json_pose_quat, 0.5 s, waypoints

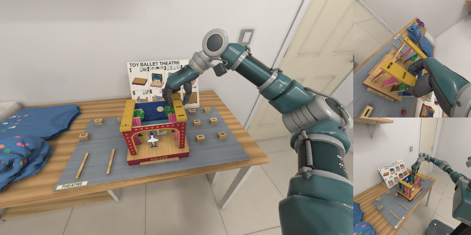R 527 -150 228, 12 3 -99, 14 99 4, 29, tips 16 23 125, 24 67 126, 6 68 125, -10 43 56, -22 42 51. Base. Head -17 40. Camera 135 -29 495, 74 -22 -64, -29 -96 0
{"arm": {"position": [0.527, -0.150, 0.228], "rotation": [0.058, 0.073, 0.996, 0.017], "gripper": 0.029, "thumb": [0.016, 0.023, 0.125], "index": [0.024, 0.067, 0.126], "middle": [0.006, 0.068, 0.125], "ring": [-0.010, 0.043, 0.056], "little": [-0.022, 0.042, 0.051]}, "base": [0.000, 0.000, 0.000], "head": [-0.296, 0.692]}

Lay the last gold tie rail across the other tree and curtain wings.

{"arm": {"position": [0.528, -0.149, 0.226], "rotation": [0.049, 0.069, 0.996, 0.017], "gripper": 0.014, "thumb": [0.018, 0.038, 0.121], "index": [0.023, 0.059, 0.124], "middle": [0.006, 0.063, 0.124], "ring": [-0.011, 0.043, 0.056], "little": [-0.021, 0.042, 0.051]}, "head": [-0.294, 0.692]}
